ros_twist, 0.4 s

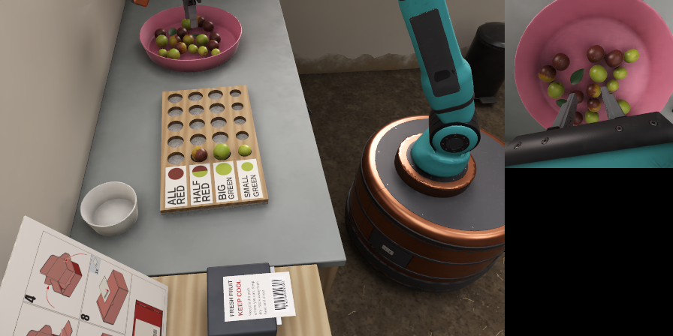R 880 -220 84, 0 1 -100, -37 93 1, 45. Camera 703 902 721, -1 -64 -77, -100 1 0

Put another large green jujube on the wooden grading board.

twist: {linear: {x: 0.049, y: -0.135, z: -0.027}, angular: {x: -0.01, y: 0.00, z: 0.02}}
gripper: {position: 0.045}
